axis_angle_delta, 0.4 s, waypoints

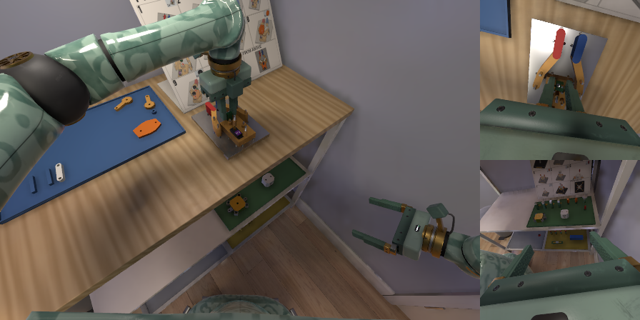R 381 -344 697, 55 65 -52, 77 -64 2, 110. L 596 40 876, 0 0 -100, 61 -79 0, 21. Base. Camera 194 1 1235, 57 1 -82, 2 -100 0

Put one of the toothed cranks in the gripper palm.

right position: 0.0 0.0 0.0; rotation: 0.06 -0.84 -0.53 0.1
left position: 0.2 2.4 3.6; rotation: 0.58 -0.77 -0.25 6.1; gripper: 2.4
base: 0.0 0.0 0.0
